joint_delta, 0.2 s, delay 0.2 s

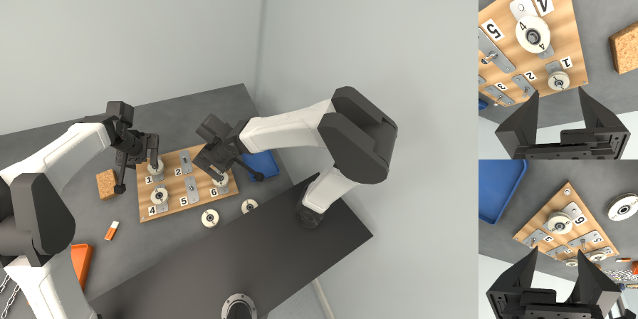R joints 31 -2 134 19 91 0, 331 -142 871, 42 24 -88, -50 87 -1, 75. L joints 28 39 76 47 90 0, 469 80 866, 26 -14 -95, 47 88 0, 75. Camera 13 -33 1490, 45 -25 -86, -49 -87 0

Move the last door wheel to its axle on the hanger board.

R500477484544500501500 L500396611495500500500
